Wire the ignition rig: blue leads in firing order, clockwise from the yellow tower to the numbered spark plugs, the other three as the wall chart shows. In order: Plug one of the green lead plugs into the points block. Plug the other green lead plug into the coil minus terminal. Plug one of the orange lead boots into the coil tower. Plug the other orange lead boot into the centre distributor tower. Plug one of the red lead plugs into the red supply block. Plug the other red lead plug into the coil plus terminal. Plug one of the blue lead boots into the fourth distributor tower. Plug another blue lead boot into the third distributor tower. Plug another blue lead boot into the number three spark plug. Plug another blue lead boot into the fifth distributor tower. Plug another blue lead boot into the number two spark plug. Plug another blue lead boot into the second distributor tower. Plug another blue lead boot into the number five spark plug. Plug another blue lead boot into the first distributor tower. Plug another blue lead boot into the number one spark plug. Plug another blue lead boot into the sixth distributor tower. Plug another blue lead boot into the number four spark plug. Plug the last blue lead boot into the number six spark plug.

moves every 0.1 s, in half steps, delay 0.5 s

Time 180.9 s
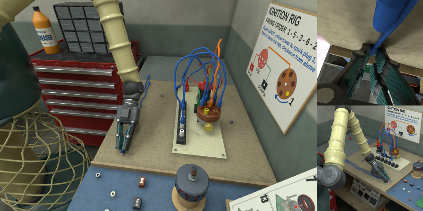C537 R465621350488558419599500485013e436475421

R497408486520500497500e449388415
R496400476525500497500e436372383
R493402470528502497500e428378366
R494402466531502497500e419386354
R497406466533502496500e411402363
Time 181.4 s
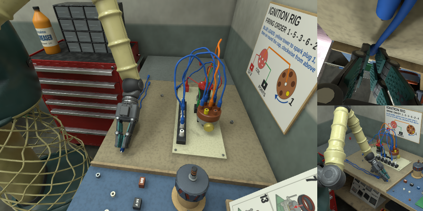C537 R465616350488559420599500485013e433470420

R507414470534500494500e412422373
R523422475534500494500e421440356
R541434484537500494500e440464339
R558450490538498496500e460490336
